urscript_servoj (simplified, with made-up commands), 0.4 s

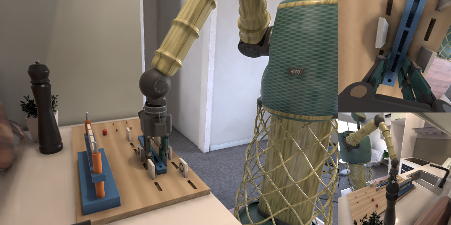R joints 127 -11 -13 100 33 -32 95, 763 -238 36, 0 0 -100, -85 53 0, 27. Torso joints 730. Base. Camera 1230 186 381, -74 -60 -30, -63 78 0
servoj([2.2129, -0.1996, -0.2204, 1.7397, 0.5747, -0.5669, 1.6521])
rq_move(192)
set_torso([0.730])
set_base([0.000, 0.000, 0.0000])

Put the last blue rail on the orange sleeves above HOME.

servoj([2.2258, -0.2033, -0.2215, 1.7454, 0.5735, -0.5745, 1.6535])
rq_move(254)
